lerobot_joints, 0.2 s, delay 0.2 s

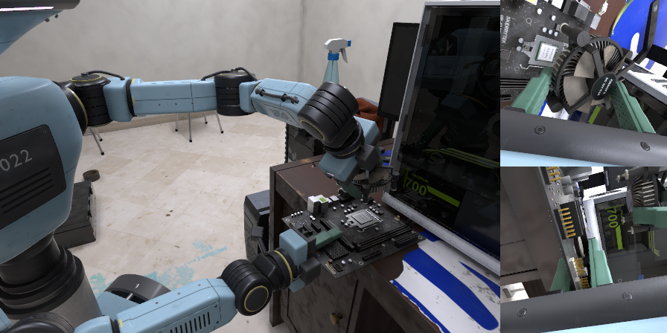R joints 50 -11 -65 50 -148 -5 -82, 577 242 7, 58 81 1, -1 0 100, 14. L joints 89 32 -82 75 47 -103 6, 615 317 117, 34 54 -77, 38 67 64, 71. Torso joints 62. Camera 608 -245 431, -34 80 -48, 92 38 -3
{"right_j1.pos": 49.9, "right_j2.pos": -10.6, "right_j3.pos": -65.2, "right_j4.pos": 50.4, "right_j5.pos": -148.3, "right_j6.pos": -4.7, "right_j7.pos": -81.6, "right_grip.pos": 13, "left_j1.pos": 89.0, "left_j2.pos": 32.1, "left_j3.pos": -81.5, "left_j4.pos": 75.2, "left_j5.pos": 47.3, "left_j6.pos": -102.5, "left_j7.pos": 5.8, "left_grip.pos": 65, "t1.pos": 61.8}

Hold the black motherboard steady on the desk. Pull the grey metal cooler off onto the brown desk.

{"right_j1.pos": 50.3, "right_j2.pos": -10.6, "right_j3.pos": -66.0, "right_j4.pos": 49.9, "right_j5.pos": -147.8, "right_j6.pos": -5.4, "right_j7.pos": -81.2, "right_grip.pos": 0, "left_j1.pos": 89.7, "left_j2.pos": 31.4, "left_j3.pos": -79.5, "left_j4.pos": 71.9, "left_j5.pos": 51.6, "left_j6.pos": -103.1, "left_j7.pos": 1.2, "left_grip.pos": 55, "t1.pos": 61.3}
